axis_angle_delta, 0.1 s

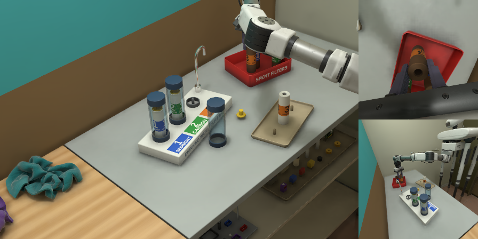R 831 -162 989, 1 0 -100, 96 30 0, 35. Base. Camera -278 1194 1949, 61 -53 -59, -70 -71 -8

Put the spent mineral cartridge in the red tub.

position: 0.0 -0.3 -2.8; rotation: -0.30 -0.41 -0.86 0.3; gripper: 0.0
base: 0.0 0.0 0.0
